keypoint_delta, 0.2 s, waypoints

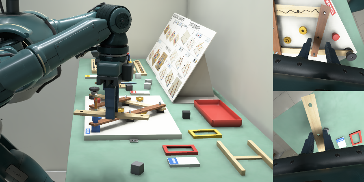R -49 303 990, -1 100 -1, 16 1 99, 24. L -77 369 1480, 0 100 0, -72 0 70, 38. Base. Camera 442, 1 25 97, 100 -2 0

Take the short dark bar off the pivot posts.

R500500500501500506499500494 L500500500500501499500501499 B500500500
